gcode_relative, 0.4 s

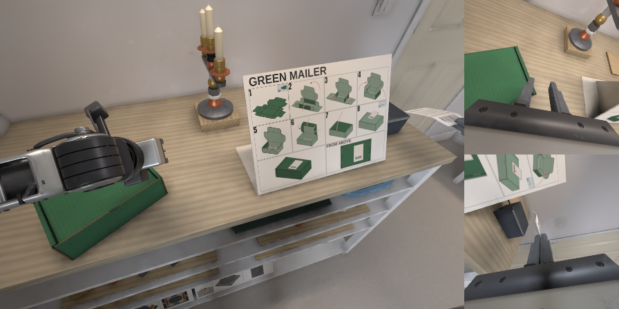R 404 -644 167, 100 -4 -5, 5 0 100, 0. L 472 93 143, 70 -11 -70, -1 -99 14, 30. Base. Head -12 46. Camera 119 -17 483, 68 -14 -72, -21 -98 0

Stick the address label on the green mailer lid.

T1 G91 G1 X-44.2 Y110.2 Z-21.3 A0.1 B0.5 C23.2 S0.0
